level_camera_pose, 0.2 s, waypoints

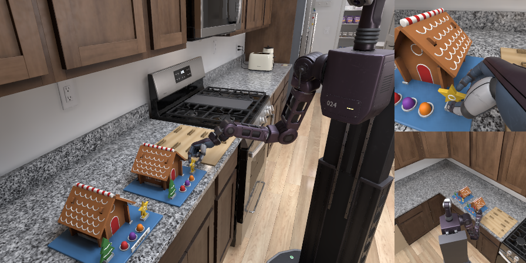R -22 571 970, -32 75 -59, -90 -3 44, 11, tips 13 23 104, 13 56 105, 6 36 61, -8 34 54, -18 33 48. Base. Camera 1544, -1 41 91, 100 1 0
R495643493468575441410497544011t500500500i500500500m500500500r500500500l500500500 B500500500

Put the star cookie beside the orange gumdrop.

R498639498469575441410497544011m499501501r500500501
